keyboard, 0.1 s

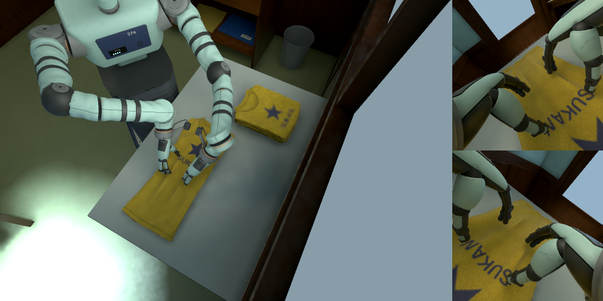R -191 873 356, 23 97 -13, -38 -4 -93, 64, tips 13 1 105, 17 77 105, 3 78 105. L -119 872 318, -23 97 12, 56 3 83, 63, tips 13 -1 104, 18 -77 105, 3 -78 105. Base. Camera 912, 1 91 42, 100 -1 0

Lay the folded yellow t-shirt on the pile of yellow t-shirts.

R> f1 x1 L> f1 s1
